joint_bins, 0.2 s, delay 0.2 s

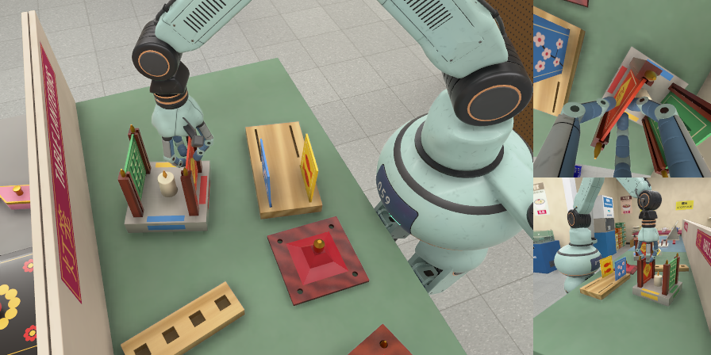R joints 22 35 95 4 48 -7, 480 -191 952, -4 4 -100, 95 -30 -5, 17, tips 0 -19 146, 13 8 146, -13 9 146. Torso joints 308. Base. Camera 540 428 1630, -22 -58 -78, -94 35 1

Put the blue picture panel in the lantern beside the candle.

128 127 128 128 129 128 36 128 128 128 129 128 128 128 128 128 128 128 128 128
